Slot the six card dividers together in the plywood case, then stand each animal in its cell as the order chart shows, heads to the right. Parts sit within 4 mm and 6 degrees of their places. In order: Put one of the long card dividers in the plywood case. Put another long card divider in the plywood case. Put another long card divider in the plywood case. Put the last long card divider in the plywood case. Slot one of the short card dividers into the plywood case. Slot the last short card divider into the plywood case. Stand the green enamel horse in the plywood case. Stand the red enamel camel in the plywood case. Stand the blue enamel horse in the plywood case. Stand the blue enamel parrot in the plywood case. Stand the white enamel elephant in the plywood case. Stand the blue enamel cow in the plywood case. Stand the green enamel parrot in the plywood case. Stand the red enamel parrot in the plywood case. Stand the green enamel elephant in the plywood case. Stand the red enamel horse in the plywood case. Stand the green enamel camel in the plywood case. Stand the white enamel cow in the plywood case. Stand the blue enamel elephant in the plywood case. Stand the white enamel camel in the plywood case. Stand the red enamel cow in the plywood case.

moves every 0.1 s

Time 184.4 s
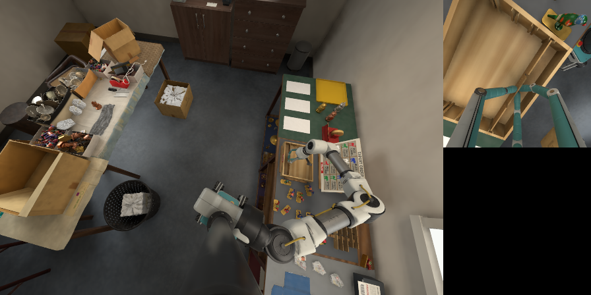C569 R636770336491599504402490518005t500493699i508506700m492506700e646658254 E530569

Rt500499500i501500500m499500500
Ri501500500m498500500
Rt500498500i502500500m497500500
R498496500t500498500i503501500m497500500
R498492500t500496500i504501500m496501500
R498479499i504501500
R500467495t500497500i501500500
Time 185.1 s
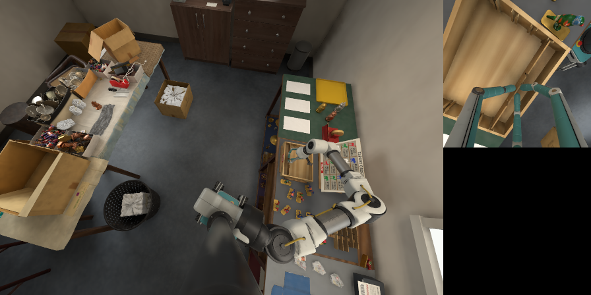C569 R636768336491600504402490518014t500489699i512508700m487507700e646657253 E530569

R509462477t500498500
R520465457500500499500m501500499
R529476439499500499500t500499500i500499500
R532487430499500499500e508493435
R533495428499501499500
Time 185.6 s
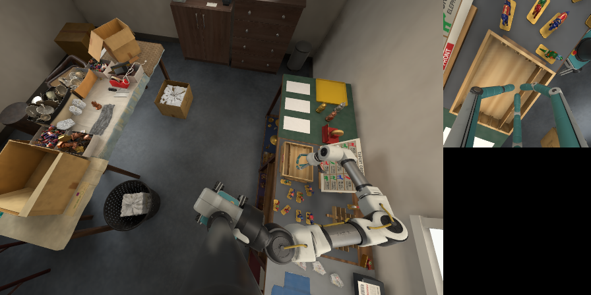C569 R645756319492600504402491518015t500487699i512507700m488507699e651651233 E530569

R533498428499501498500
R533499428
R534498427498500498500
R534498428498500498500
R534498428498501497500
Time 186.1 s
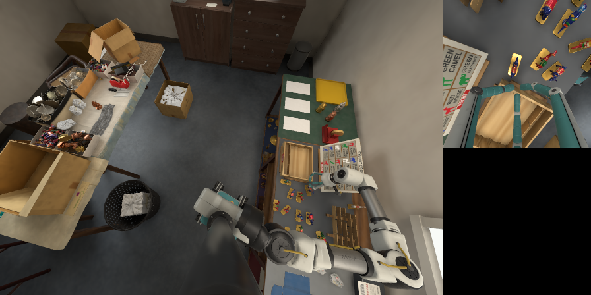C569 R661756288494600503402494519015t500486699i512507700m488507699e648652204 E530569

R533499428
R533498427499501498500
R534498427499501498500
R534499428498501498500
R534499428498501498500e476510461
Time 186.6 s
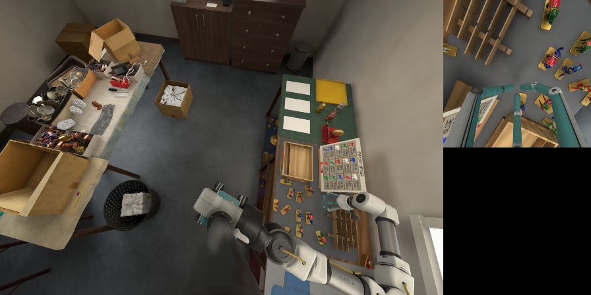C569 R676756257497600502402497520015t500486699i512507700m488507699e639656180 E530569

R534500428498500498500
R532503429499500498500
R530508433
R524516448
R516520466
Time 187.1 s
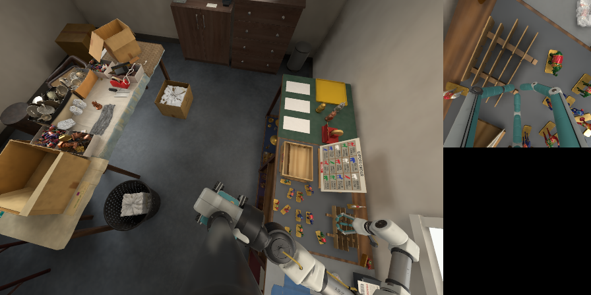C568 R691759228499600500402499521015t500486699i512507700m488507699e631659167 E530569

R507516483
hold
hold
R498499500
hold
